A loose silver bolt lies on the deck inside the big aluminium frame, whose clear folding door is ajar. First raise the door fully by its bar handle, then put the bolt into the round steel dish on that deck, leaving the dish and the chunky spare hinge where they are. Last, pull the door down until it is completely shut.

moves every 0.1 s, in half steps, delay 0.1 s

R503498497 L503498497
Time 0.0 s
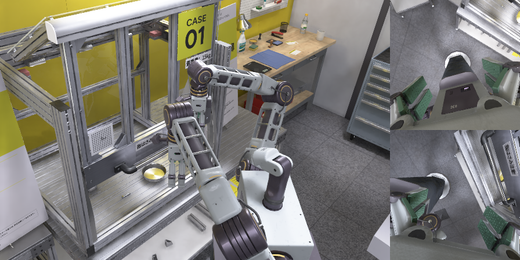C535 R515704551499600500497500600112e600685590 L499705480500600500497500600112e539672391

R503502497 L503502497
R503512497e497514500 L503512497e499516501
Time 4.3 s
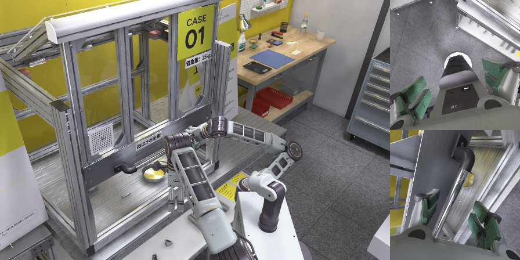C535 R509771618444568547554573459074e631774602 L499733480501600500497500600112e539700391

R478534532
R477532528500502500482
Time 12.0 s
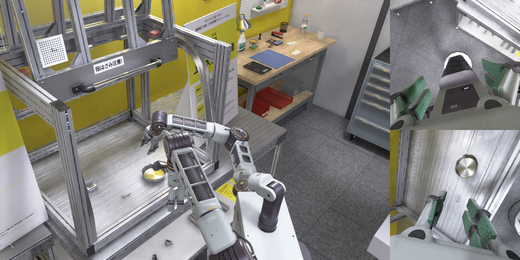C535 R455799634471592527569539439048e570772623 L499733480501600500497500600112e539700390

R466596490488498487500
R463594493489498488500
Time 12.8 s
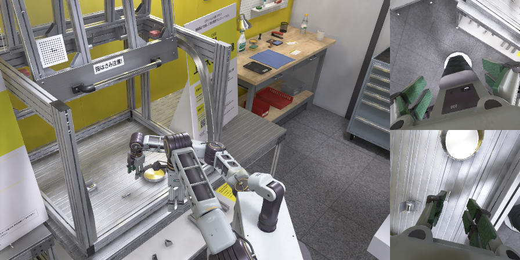C535 R436843632491599509574513434048e544790617 L499733480501600500497500600112e539700390

R460582499492498491500
R466578499493500493500
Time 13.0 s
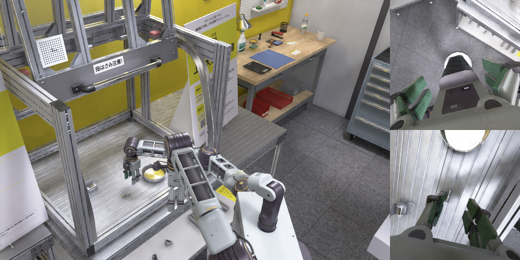C535 R431853632495600504575506435048e535795612 L499733480500600500497500600112e539700390

R475574499496500496500
R482572498499500496500
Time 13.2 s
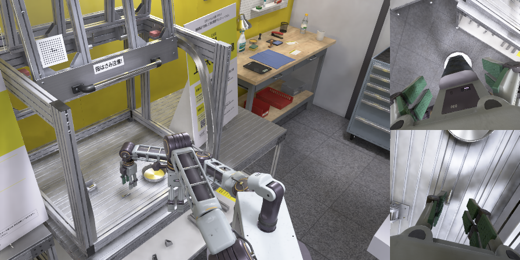C535 R427862632499600501575502434048e528798607 L498733480501600500497500600112e539700390

R492560500
R497542500
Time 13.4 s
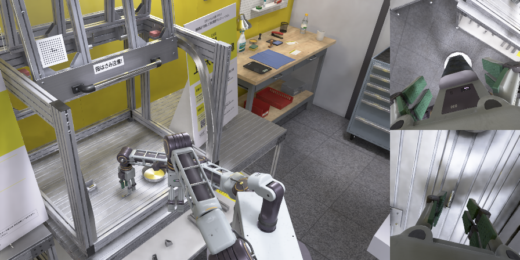C535 R425871632501600500575499434048e522801602 L499733480501600500497501600112e540700390

R501520501
R501504499
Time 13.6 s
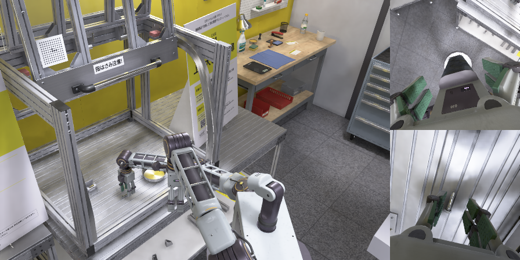C535 R425875632501600500575500434048e520803599 L499733480501600500497501600112e540700390

hold
hold
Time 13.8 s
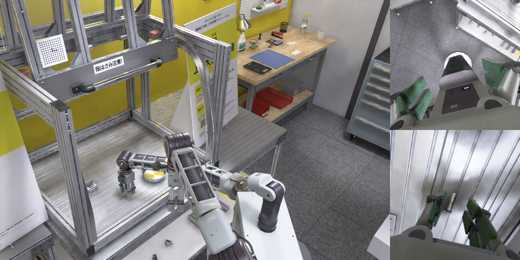C535 R425876632500600500575500434048e520803599 L499733480501600499497501600112e540700390

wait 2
R506494497
R507492496
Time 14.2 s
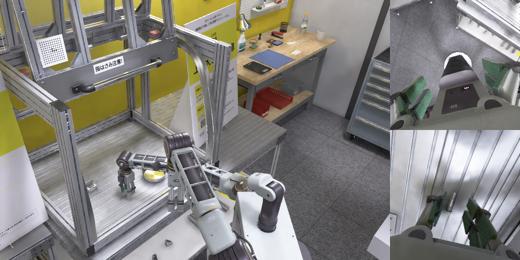C535 R424876632500600501575500434048e520803599 L499733480501600500497500600112e539700390

hold
hold
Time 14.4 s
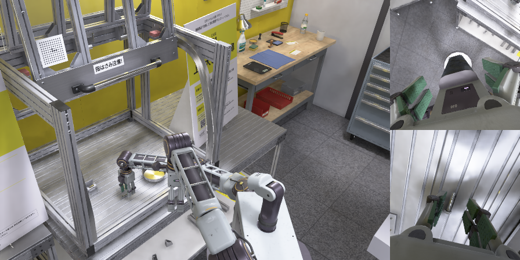C535 R425876632500600501575500434048e520803600 L499733480501600500497501600112e539700390

R503494497
hold
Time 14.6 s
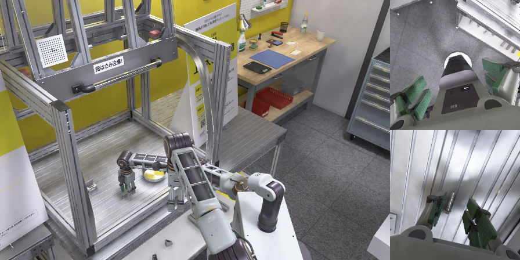C535 R425875632500600501575500434048e520803600 L499733480501600500497501600112e539700390

R503494497500500500492
R503498500
R501502501
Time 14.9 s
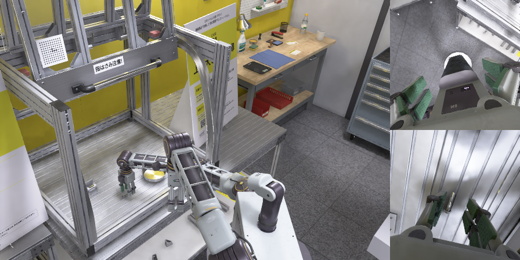C535 R425875632500600501575500434046e520803600 L499733480501600500497501600112e539700390

R500504500500500503500
R500504500501502504500
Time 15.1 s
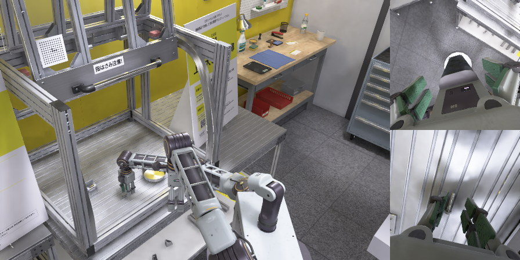C535 R425876633500600500575500434040e520803599 L499733480501600500497501600112e539700390

R500504500
R500504500
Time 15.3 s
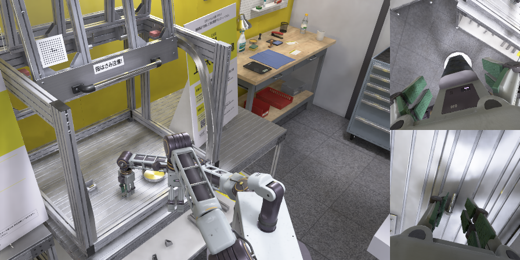C535 R424877633499600500575501434040e520804599 L499733480501600500497501600112e539700390

R500504500501500501500
R500504500
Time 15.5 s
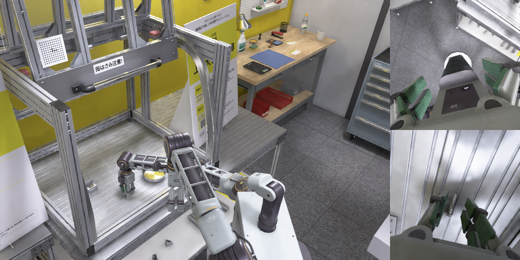C535 R424878633498600501575502434040e519804599 L499733480501600500497501600112e539700390

R501504501501502501500
R500504500
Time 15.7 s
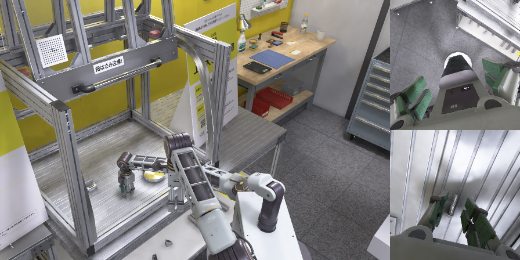C535 R424879633498600501575502434040e519804598 L499733480501600500497500600112e539700390

R501504499501500501500
R503504497501500501500
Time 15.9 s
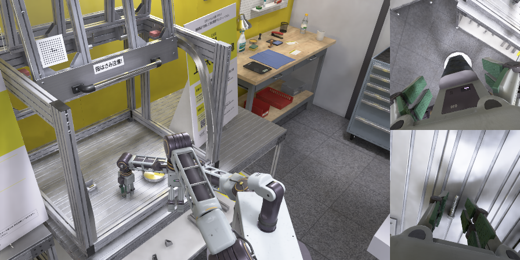C535 R423880634498600502574503433040e518804597 L499733480501600500497500600112e539700390

R504506499
R504506499
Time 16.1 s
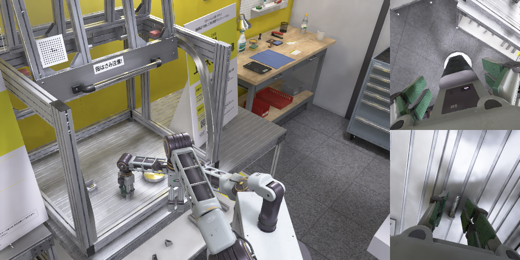C535 R423881634497600502574503433040e518805597 L499733480501600500497500600112e539700390

R503506497
R503504497
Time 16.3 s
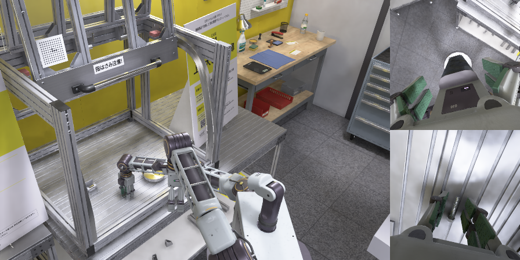C535 R423882634497600502574503433040e518805597 L499733480501600500497500600112e539700390

R503504497
R503496497
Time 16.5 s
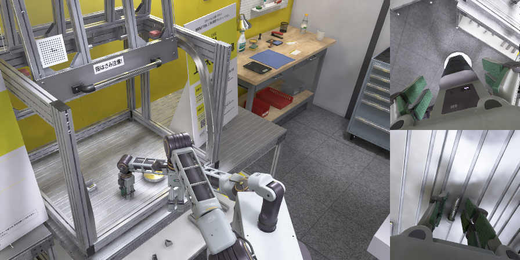C535 R423883634497600502574503433040e517805596 L499733480501600500497500600112e539700390

hold
hold
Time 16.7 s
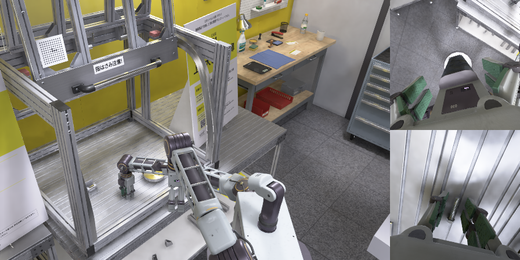C535 R423883634497600502574503433040e517805596 L499733479501600500497500600112e539700390

hold
hold
